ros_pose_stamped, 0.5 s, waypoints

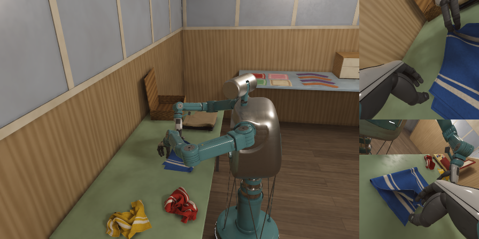R 525 -150 94, 4 0 -100, -16 99 -1, 36, tips 15 21 124, 21 72 126, 4 73 125. L 573 84 80, 0 0 -100, -82 57 0, 28, tips 15 -25 125, 21 -68 125, 4 -69 125. Base. Camera 137 1499 1040, 20 -88 -43, -98 -21 -3
right_pose: {position: {x: 0.5254, y: -0.1505, z: 0.0937}, orientation: {x: -0.079, y: 0.997, z: -0.002, w: 0.019}}
right_gripper: {position: 0.0365}
right_thumb: {thumb_x: 0.0150, thumb_y: 0.0209, thumb_z: 0.1241}
right_index: {index_x: 0.0214, index_y: 0.0721, index_z: 0.1256}
right_middle: {middle_x: 0.0035, middle_y: 0.0726, middle_z: 0.1254}
left_pose: {position: {x: 0.5733, y: 0.0845, z: 0.0804}, orientation: {x: -0.463, y: 0.886, z: 0.001, w: 0.000}}
left_gripper: {position: 0.0278}
left_thumb: {thumb_x: 0.0154, thumb_y: -0.0255, thumb_z: 0.1247}
left_index: {index_x: 0.0211, index_y: -0.0679, index_z: 0.1253}
left_middle: {middle_x: 0.0041, middle_y: -0.0686, middle_z: 0.1255}
base: {forward: 0.0000, left: 0.0000, turn_left: 0.000}

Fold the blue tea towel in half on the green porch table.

right_pose: {position: {x: 0.5256, y: -0.1507, z: 0.0940}, orientation: {x: -0.079, y: 0.997, z: -0.002, w: 0.019}}
right_gripper: {position: 0.0373}
right_thumb: {thumb_x: 0.0148, thumb_y: 0.0206, thumb_z: 0.1241}
right_index: {index_x: 0.0213, index_y: 0.0720, index_z: 0.1257}
right_middle: {middle_x: 0.0035, middle_y: 0.0725, middle_z: 0.1253}
left_pose: {position: {x: 0.5827, y: 0.0668, z: 0.0655}, orientation: {x: -0.194, y: 0.981, z: 0.000, w: -0.001}}
left_gripper: {position: 0.0280}
left_thumb: {thumb_x: 0.0155, thumb_y: -0.0251, thumb_z: 0.1247}
left_index: {index_x: 0.0211, index_y: -0.0681, index_z: 0.1253}
left_middle: {middle_x: 0.0041, middle_y: -0.0688, middle_z: 0.1256}
base: {forward: 0.0001, left: 0.0000, turn_left: 0.000}
